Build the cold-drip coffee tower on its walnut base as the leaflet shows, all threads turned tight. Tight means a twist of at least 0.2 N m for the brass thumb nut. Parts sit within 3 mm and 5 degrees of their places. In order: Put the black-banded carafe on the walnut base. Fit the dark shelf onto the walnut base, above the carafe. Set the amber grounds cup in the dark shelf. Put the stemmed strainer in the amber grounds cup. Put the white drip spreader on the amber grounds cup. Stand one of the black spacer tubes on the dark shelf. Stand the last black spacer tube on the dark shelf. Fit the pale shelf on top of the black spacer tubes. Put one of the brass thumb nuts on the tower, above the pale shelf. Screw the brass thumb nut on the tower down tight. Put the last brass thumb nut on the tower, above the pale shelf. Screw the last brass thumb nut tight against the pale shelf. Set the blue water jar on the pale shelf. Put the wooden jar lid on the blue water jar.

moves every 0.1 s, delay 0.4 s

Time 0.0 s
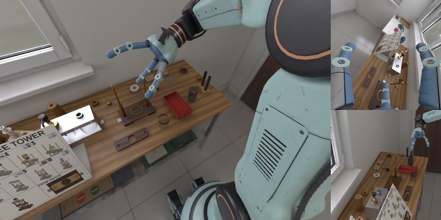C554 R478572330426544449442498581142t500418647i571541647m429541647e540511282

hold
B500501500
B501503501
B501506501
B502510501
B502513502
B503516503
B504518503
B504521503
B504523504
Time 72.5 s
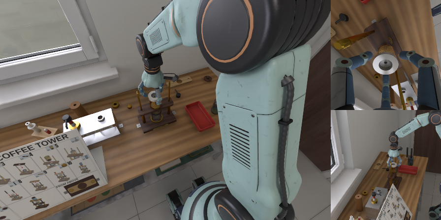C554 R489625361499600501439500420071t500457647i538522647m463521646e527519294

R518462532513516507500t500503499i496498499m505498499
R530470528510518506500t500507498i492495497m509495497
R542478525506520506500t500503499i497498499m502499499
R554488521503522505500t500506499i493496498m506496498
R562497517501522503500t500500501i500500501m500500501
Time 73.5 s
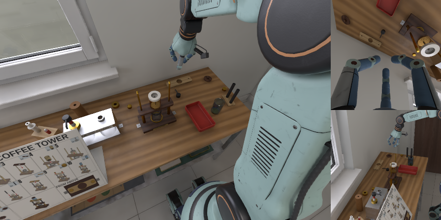C554 R525599386494596529404502473031t500476646i520512645m480512646e541512285

R561527512494517501500
R559530513493516501500
R559533513492515501500
R556535514492514501500
R554537513493514501500
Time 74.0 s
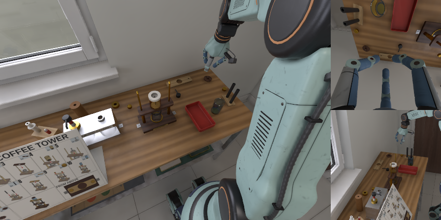C554 R557609391499598521400498505034t500475646i522513646m478512647e547516294

R547533512494512500500
R540529510494510500500
R532526508495509500500
R525524506497507499500
R517521504498504499500
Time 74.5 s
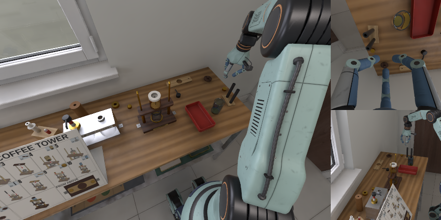C554 R588627397499600507406497533035t500475647i522513646m478512647e560530314

R509518502499502500500
R504510501500501500500
R501503501
hold
hold
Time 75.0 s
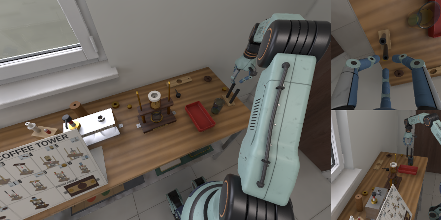C554 R602642400500600499411500545035t500475647i522513646m478512647e571546325

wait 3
R498508500
R497516501
R498522501
R499525500
R500526500
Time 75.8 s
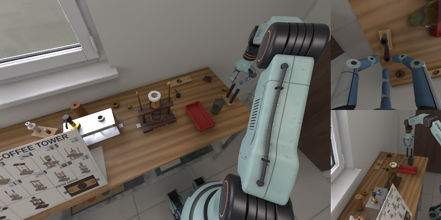C554 R603643400500600499411500545035t500475647i522513646m478512647e571547326

R500525500t500505500i496498500m505498500
R500521500
R500516500i496498500m504498500
R500509500t500502499i497498499m503498499
Rt500506498i492495497m508495497
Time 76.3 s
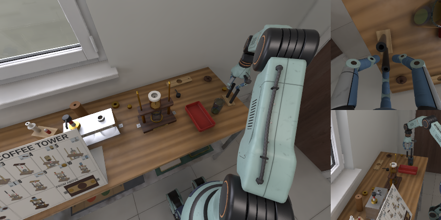C554 R602654400500600499411500545035t500475647i522513646m478512647e572552329

Rt500500501i499499500m500499500
Rt500503501i498499501m503498501
Rt500503501i499499502m502499501
Rt500505500i497499501
Rt500505500i496498500m505498500
